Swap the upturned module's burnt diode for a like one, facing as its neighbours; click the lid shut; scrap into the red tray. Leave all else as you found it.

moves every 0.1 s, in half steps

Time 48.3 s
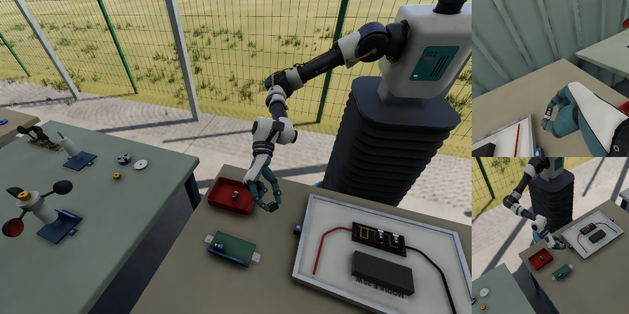C543 R514628338544557430415500447012t516528624i515566625m506545563r490542556l478542551e536604463

B500508506
B499522517
B498539530
B497551539
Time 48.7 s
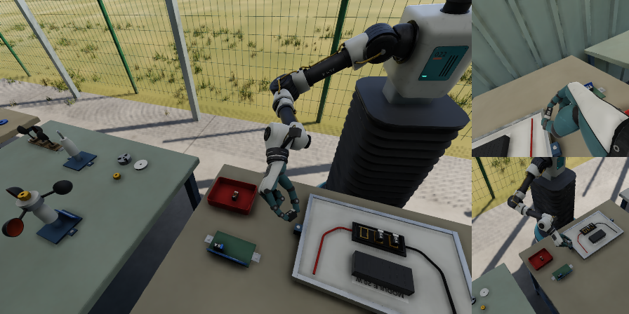C543 R530628329548557433419500442012t516528624i515566625m506545563r490542556l478542551e543605457

B496556542
B496553540
Rt501513497i502486496r500501499 B497543533
B499527521
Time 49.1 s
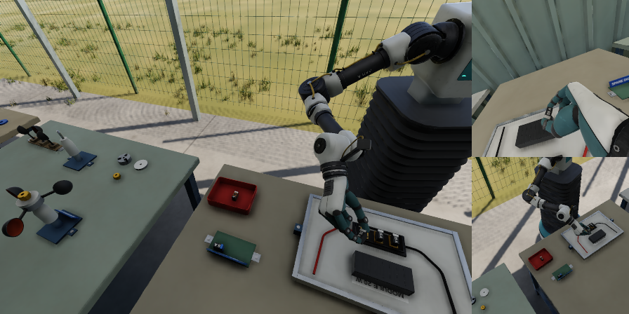C543 R565627314554557438425500434012t515528624i515565625m506545563r490543556l478542551e564604442

hold
hold
hold
hold
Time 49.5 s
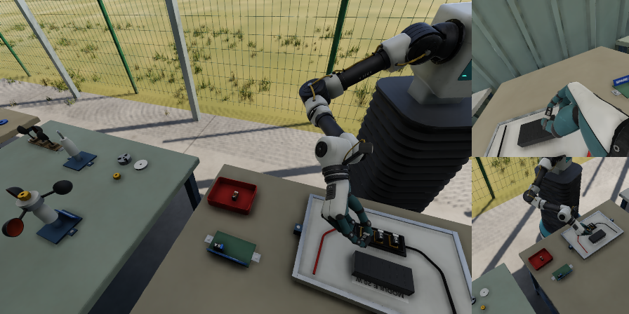C543 R564629313555557439425501433012t515528624i515565625m506545563r490543556l478542551e566604440

hold
hold
hold
hold
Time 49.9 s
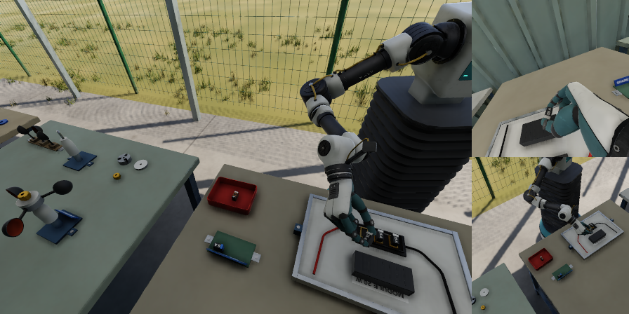C543 R566628313555557439425500433012t515528624i515565625m506545563r490543556l478542551e567605440

hold
hold
hold
R506498505502498503500
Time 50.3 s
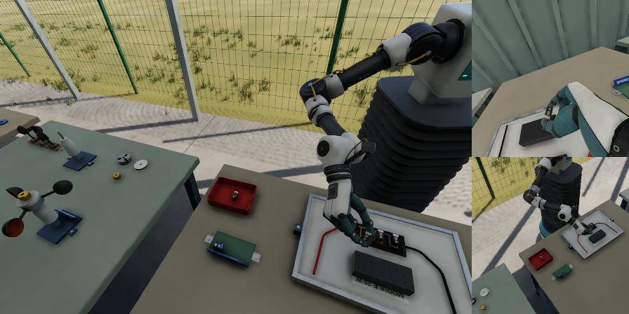C543 R566628313555557439425500433012t515528624i515565625m506545563r490543556l478542551e566604440

R512502509506494505500
R522512519518482514500
R533520530529472521500
R543528540536464530500
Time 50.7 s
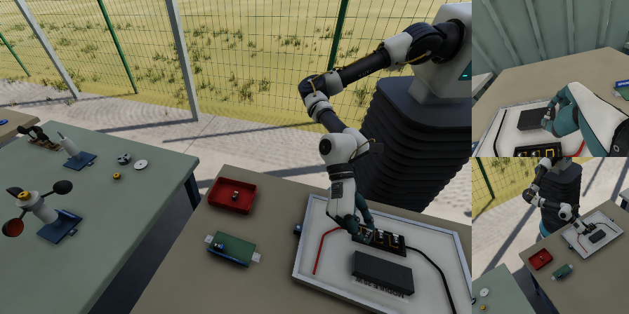C543 R570632317555570454434502424012t515528624i515565625m506545563r490543556l478542551e565601440

R550534545538460536500
R550534542536458538500
R548532539531460537500
R535528529522470529500
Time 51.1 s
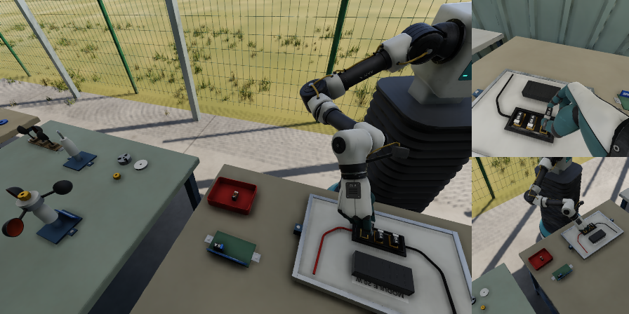C543 R578639326545587482453506412012t515528624i515565625m506545563r490543556l478542551e566604438

R522526519513482517500
R512524509506492508500
R505522504
R501516502
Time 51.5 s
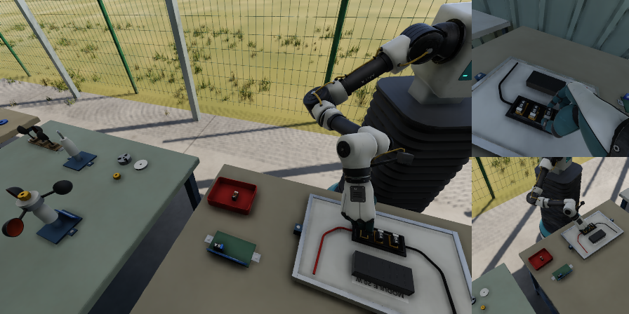C543 R580645329539592491460508409012t515528624i515565625m506545563r490543556l478542551e570611436

R500508500
R503502500
hold
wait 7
R501502502
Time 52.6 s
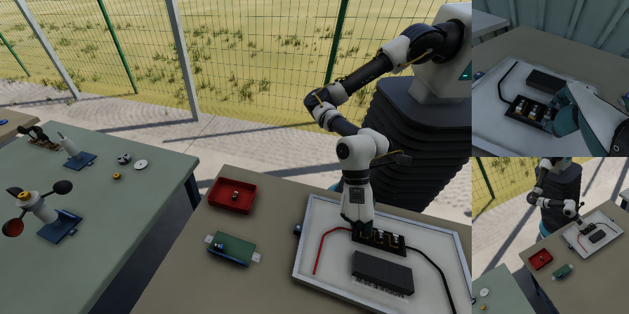C543 R580646329539592491460508409012t515528624i515565625m506545563r490543556l478542551e571612436

R500506503
R501508502
R500506500498500501500
R503506500
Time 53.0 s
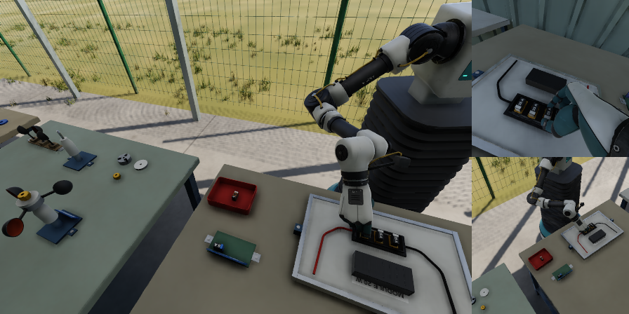C543 R580648329539592491460508409012t515528624i515565625m506545563r490543556l478542551e572613436

R503506500
R504502499
R503500498
R504498495499500498500
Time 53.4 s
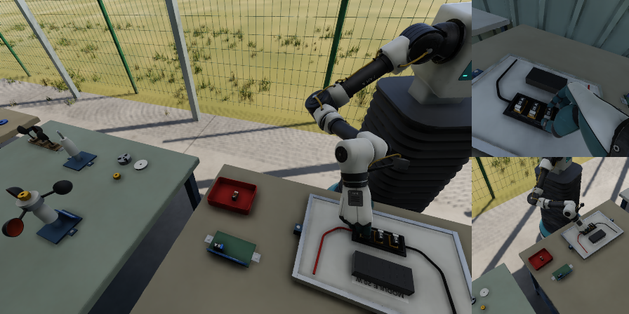C543 R580649328539592490460507409012t515528624i515565625m506545563r490543556l478542551e573614436

R503500498495500496500
R501500502488500491500
R498504507485500487500
R498506507485500487500
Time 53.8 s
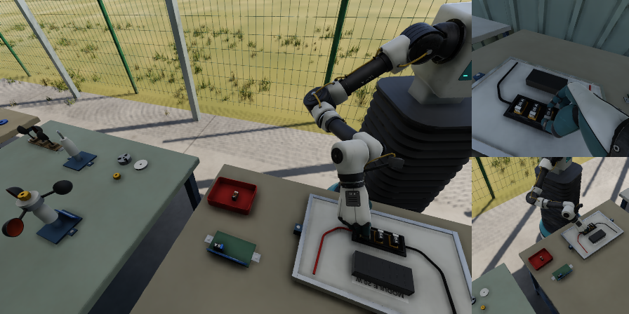C543 R580650328543589485460504408013t515527624i515565625m506545563r490543556l478542551e571611439

R498508507487500490500
hold
hold
hold
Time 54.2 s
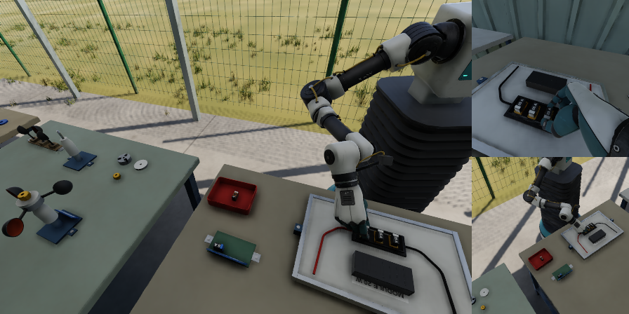C543 R579650329547586480461500408012t516527624i515565625m506545563r490543556l478542551e568607442

R501504502t500518495i502483494r500500501
R502508503t502530489i505471488m500500501l501500501
R504512502t503538483i507464482
R505516504
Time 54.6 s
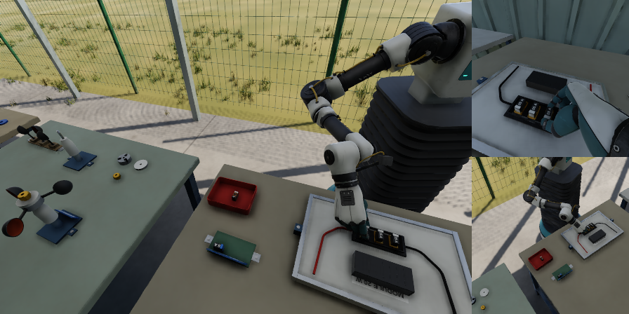C543 R580650329547586480461500408011t516528624i515565625m506545563r490543557l479542551e568608442

R505520504t503538482i507463481m500500499r500500499
R504522505l500500499
R505526506t504537483i507462481
R506530505
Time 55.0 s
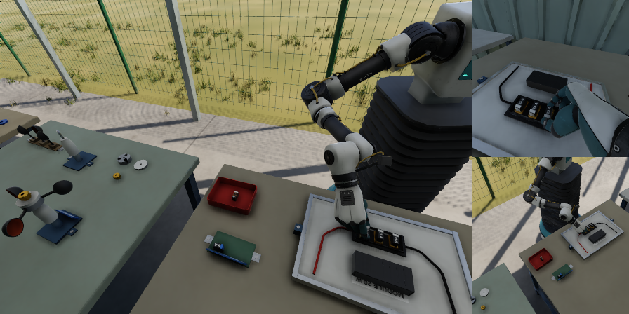C543 R580651329547586479461499408010t517530624i516566625m506545563r490543556l478542551e569609443

R506534505
R500500497500500500500
R500498497504500499500
hold
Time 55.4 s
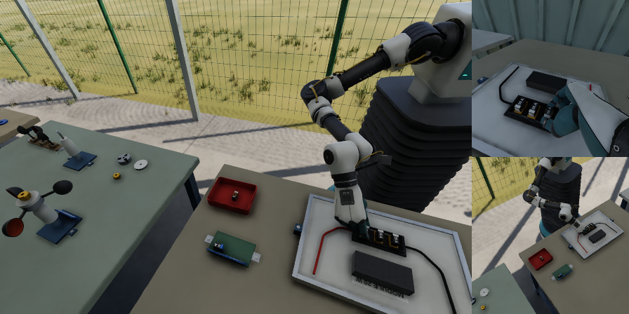C543 R579650329547586479461499408010t517530624i515565625m506545562r490543556l478542551e568608443

R504504499
hold
hold
R503502500503502500500t503534485i507465484
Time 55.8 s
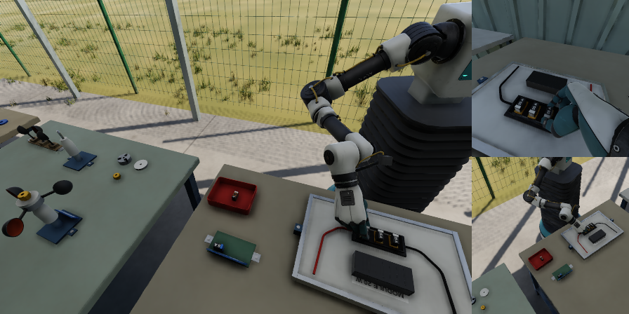C543 R580650329547586480461500408010t517530624i515566625m506545562r490543556l478542551e568608442

R503500500t501516495i503483495
R503498500t500499500i500501500
R503496500t500498500i500502500
R503490500t501496500i500504500
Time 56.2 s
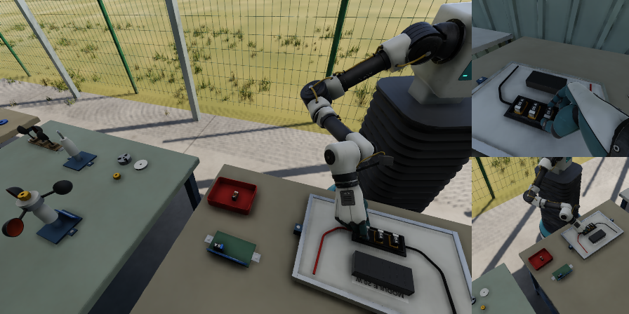C543 R580650329547586480460501408014t516527624i515568625m506545562r490543556l478542551e568607442

R503480500t500490500i500509500m500499504r500498502l500499501
R503458500500500503500t499490500i500509500m500499506r500498506l500498505
R504438502500500507500t498494500i500504500m500500507r500500505l500499504
R506442501503500523500m500500506r500500503l500500504
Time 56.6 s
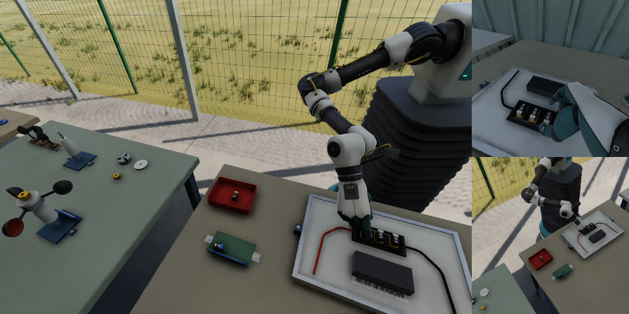C543 R579642329544587480460500408027t516518624i515576625m506544569r490541561l478540555e564600442

R508462501502500539500m500500505r500500502l501499504
R508482501502502552500t500501500m500500504r500500502
R508490501501504554500r500500502l501499503
R508494501502504542500r500500502
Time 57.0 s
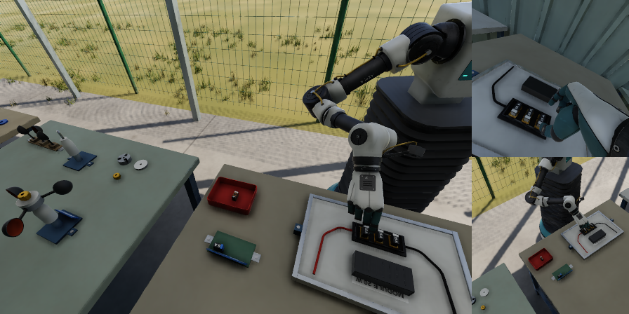C543 R579639329514597481461488409026t515518624i515576625m506544574r490541563l479539559e571611440

R507496502502504526500r500500502
Rr500500502
hold
Rr500499501
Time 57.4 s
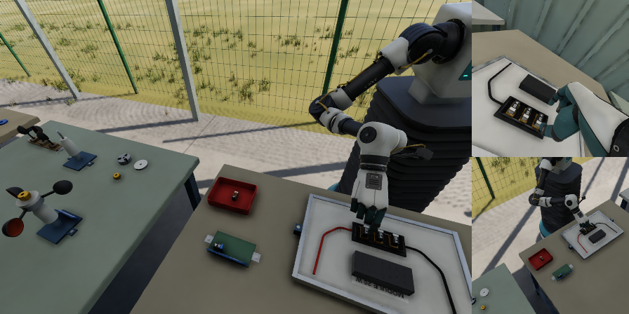C543 R579639329506598482461485409026t515518624i515576625m506544574r490541566l479539559e577620437

hold
hold
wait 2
R503500498
hold
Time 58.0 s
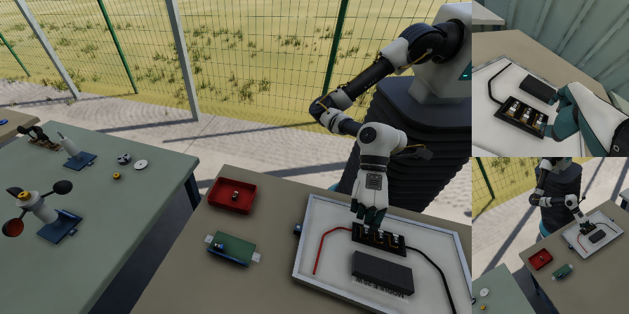C543 R579639329507598482461486409026t515518624i515576625m506544574r490540566l479539559e578620437

hold
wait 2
Rt515508501i500511500m499500505r500500501
Rt540526494i502532496m498510532r499500517l500499504
Rt550547478i505550485m497553551r496527548l496507529
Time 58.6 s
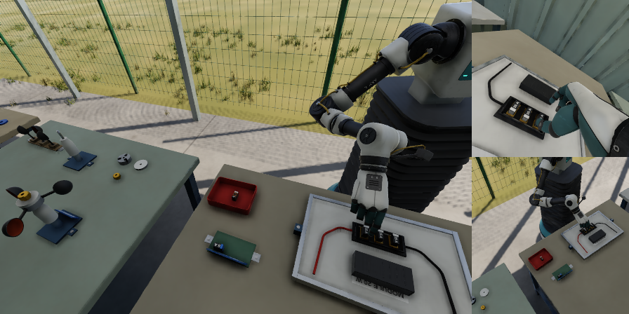C543 R579640329507598482461486409026t525522625i515583626m506543578r490540567l479539560e578621437

Rt535560462i510551474m498597527r492579545l488542544
Rt501561455i509530482m500595492r493597513l478575523
Rt486541469i506512490r496573483l483570498
Rt490517486i502506494m501512491r500525487l495537487
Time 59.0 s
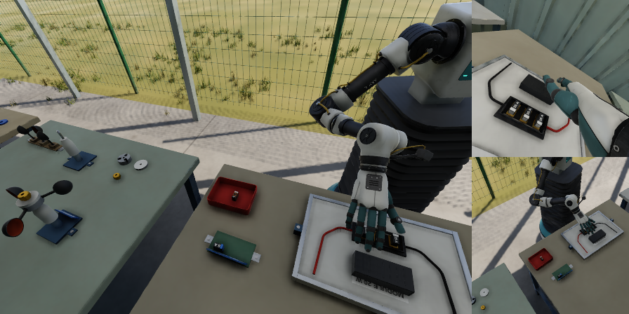C543 R579640329507598482461486409030t563598577i526638603m504648607r482634607l459607598e578621437

Rt496501500i497494506m500493506r501503497l500512491
Rt498485510i491465523m499454520r502474515l502498502
Rt489471514i491431527m500412501r504431511l507462513
Rt477459508i496424515m502413467r506410476l515428496
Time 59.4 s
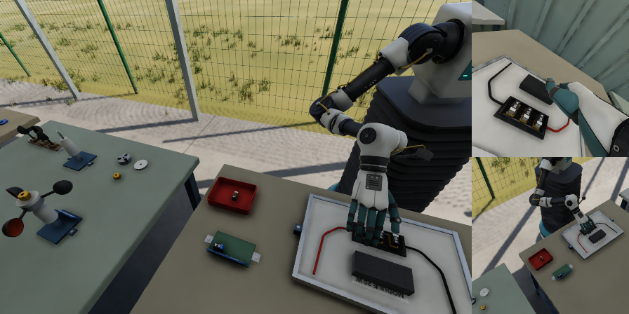C543 R579640329507598482461486409000t554588585i517604624m503596625r485605619l461606599e578621437

Rt470459497i499450502m503447454r505435450l516432466
Rt478472493i501473496r503474457l504464458
Ri501489497l505492476
Ri501493498m500499494r501499493l504500494
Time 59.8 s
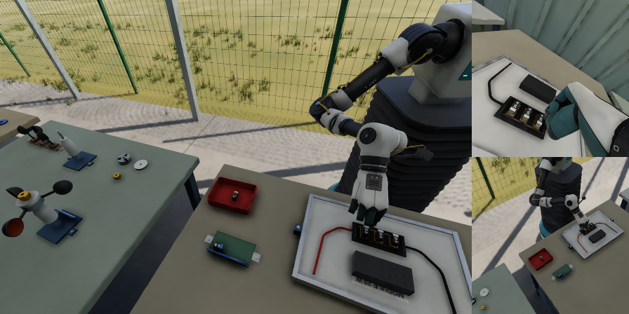C543 R579640329507598482461486409000t525547582i517551626m506544579r490540570l476538563e578621437

Rt498498499i500498499m500500495r500501496l502500497
R502498499t498498499i500498500l501501497
R502502499t497498499i499500500
R503512500i500499500
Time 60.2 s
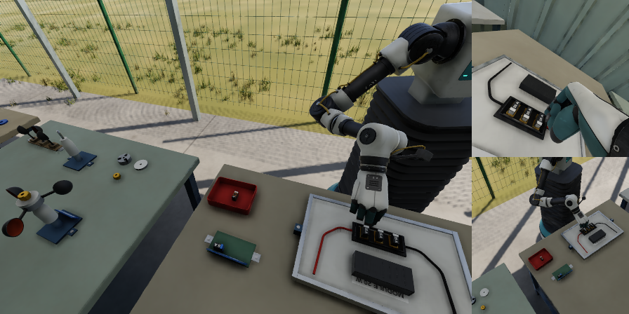C543 R579640329507598482461486409000t522545581i517548625m506544575r490541566l478539560e579621437

R501522502
R502528503
R501528502
R503518500
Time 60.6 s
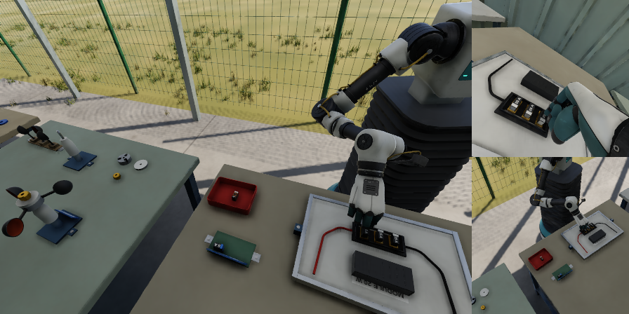C543 R579645329507598482461486409000t521544580i517548624m506544575r490541566l478539560e581624438

R500510500
hold
hold
hold
R503498500
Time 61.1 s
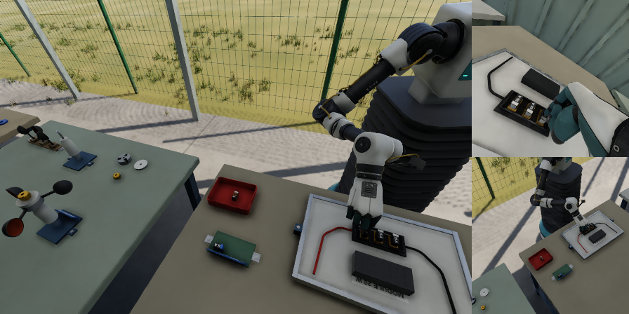C543 R579647329507598482461486409000t521544580i517548624m506544575r490541566l478539560e582625438

R504502502
R504506502
R504510502502500499500
R504514502504500499500
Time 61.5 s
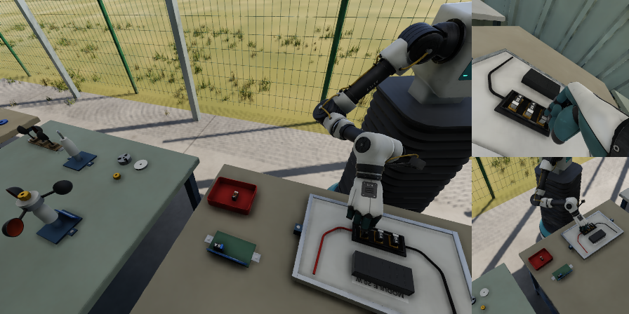C543 R579647329506598481461485409000t521544580i517548625m506544575r490541566l478539560e583625438

R505520504
R505524504
R504528505505500496500
R504532505
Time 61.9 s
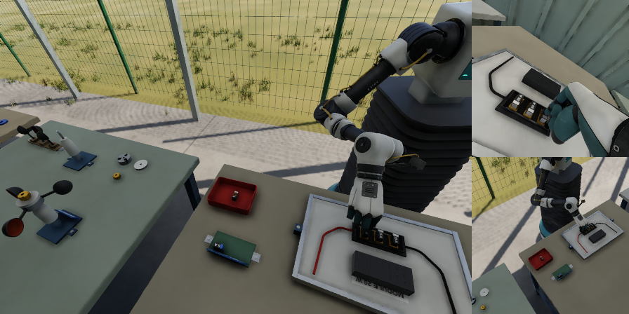C543 R579647329506598481461485409000t521544580i517550625m506544575r490541566l478539560e583626438

R504538505508500497500
R504542505i501497499
R506546505509502496500
R506550505i501497499
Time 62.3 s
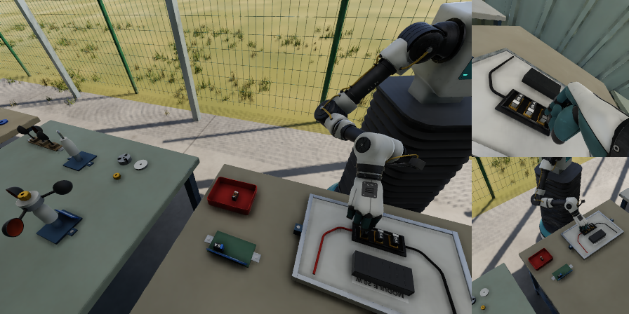C543 R579647329506598481461485409000t521544580i517550625m506544575r490541566l478539560e584626438

R501500494500500500500i501496499
hold
Ri501495498
Ri499500500
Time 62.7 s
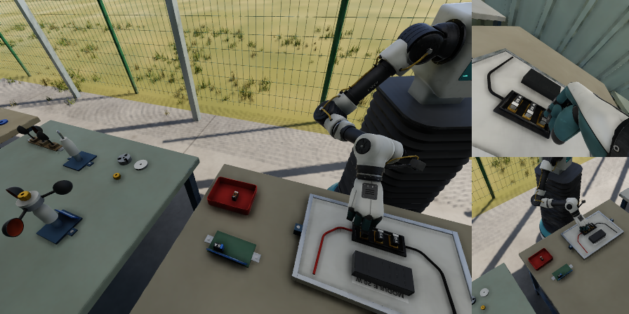C543 R579648328505598481461484409000t521544580i518545623m506544575r490541566l478539560e584626438

Ri500501500
Ri500501500
Ri500502501
R501494502i500499500
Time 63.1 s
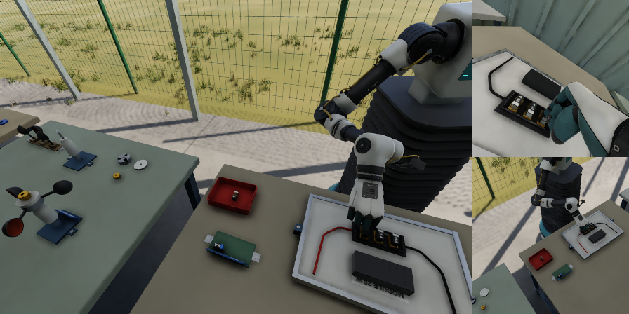C543 R579647328506598481461484409000t521544580i518547624m506544575r490541566l478539560e584626438

R501486502
R500470493500500497500i499501500
R497456480500498490500
R489460456501496479500i500502501
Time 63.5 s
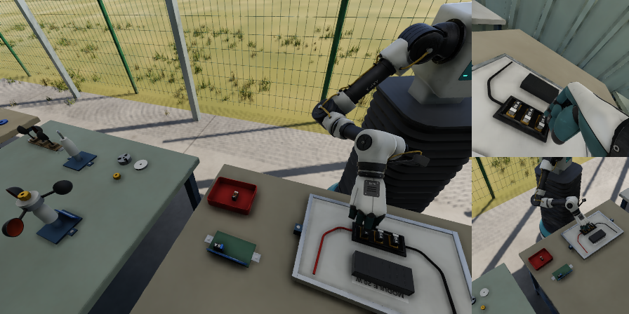C543 R579642326510598481461486409000t521544580i518546624m506544575r490541566l478539560e581624436

R479476430502496466500i500502501
R477492414501496459500
R478498411500498457500
R485498434499498466500
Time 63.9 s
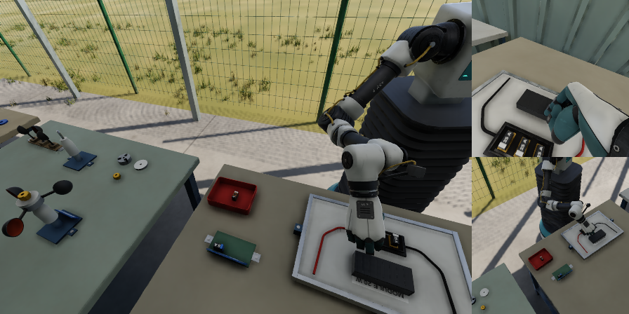C543 R575641310536592483462498408000t521544580i518548625m506544575r490541566l478539560e582622419

R491496459499500478500
R498496484500500490500
R500496497
hold
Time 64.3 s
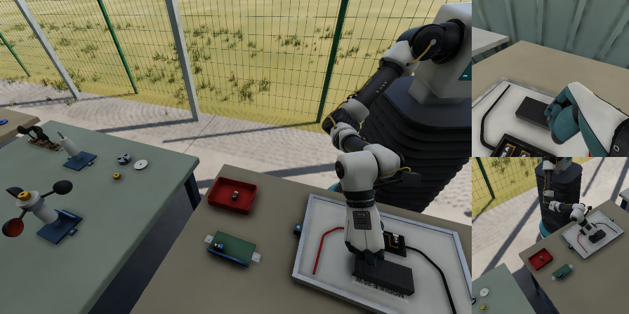C543 R575640307542589483462501408000t521544580i518548625m506544575r490541566l478539560e584620413

hold
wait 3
R501496504
hold
hold
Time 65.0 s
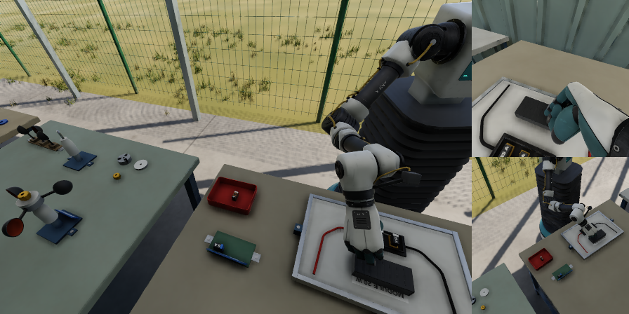C543 R575641307542589483462501408000t521544580i518548625m506544575r490541566l478539560e583620413

hold
Rt500500501i499501501
Rt500500511i499512503m500500506
Rt498488533i500531505m499504525
Rt495462541i504547501m499528544
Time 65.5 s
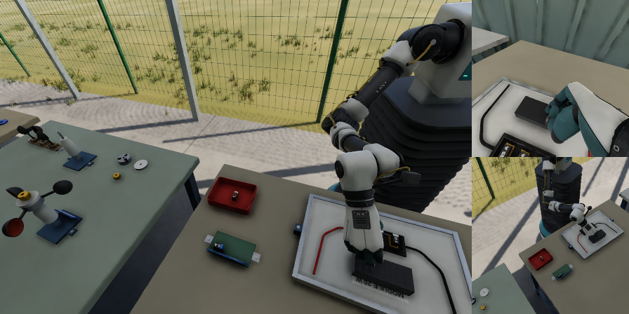C543 R575640307542589483462501408000t520543595i516562628m506543585r490541566l478539560e584620413

Rt495450529i505538498m500552540l501500500
Rt497458510i506527495m501555522
Rt499477499
Rm501515500
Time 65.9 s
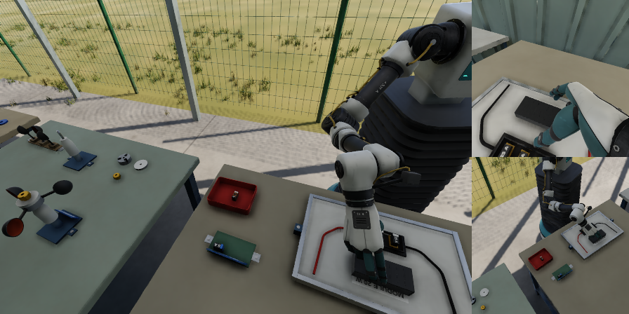C543 R575640307542589483462501408096t515491624i523604625m506601625r490541566l479539560e583620413

hold
hold
Rm500501500
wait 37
R504498499t500502501i500499501m500499500
R518506484498500501500t500515501i500485501m500488500
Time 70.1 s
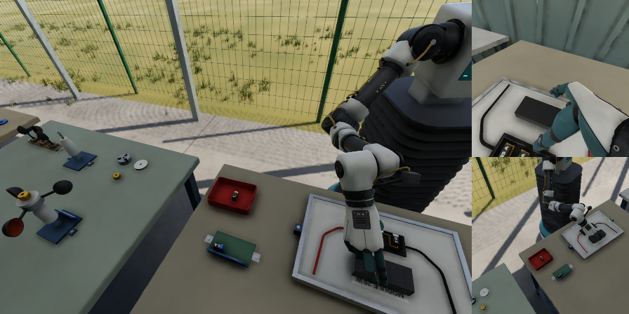C543 R575640307542589483462501408096t515488623i523606624m506606625r490541566l479539560e584620413

R530516470
R531526469m500488500
R521530481498502501500t500502501i500503500m500499500
R509532496t500508499i500491500m500488500
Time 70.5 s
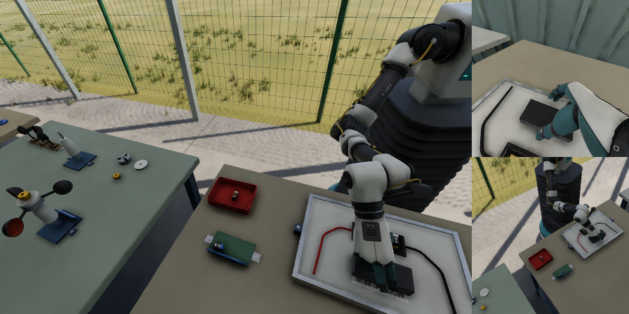C543 R579645301542589483462500408074t515504626i523592625m506593625r490541566l479539560e591624407

R504532502t500500498i500498500m500498500
R501522502500500500500
R501512502
Rm500501500
